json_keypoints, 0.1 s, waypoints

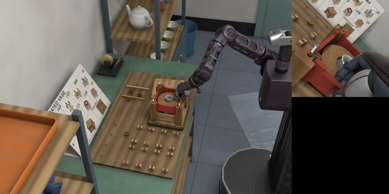R 530 93 151, 3 0 -100, 99 -10 3, 7, tips 12 30 105, 20 50 105, 6 49 106, -9 36 47, -18 35 43. Base. Camera 464 1537 1468, 13 -73 -67, -99 -14 -4
{"arm": {"points": [526.7, 93.8, 271.4, 516.2, 94.8, 151.1, 543.4, 92.1, 151.8], "thumb": [12.5, 29.7, 105.1], "index": [19.9, 49.9, 105.1], "middle": [5.8, 49.5, 105.6], "ring": [-8.9, 35.7, 47.3], "little": [-18.4, 35.1, 42.8]}, "base": [0.0, 0.0, 0.000]}

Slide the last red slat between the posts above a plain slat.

{"arm": {"points": [526.8, 93.8, 271.7, 512.6, 95.2, 151.3, 547.0, 91.7, 152.2], "thumb": [12.5, 26.5, 105.0], "index": [20.0, 54.0, 105.0], "middle": [5.9, 53.5, 105.6], "ring": [-8.1, 35.1, 47.0], "little": [-17.8, 34.3, 43.4]}, "base": [-0.4, -0.2, -0.001]}
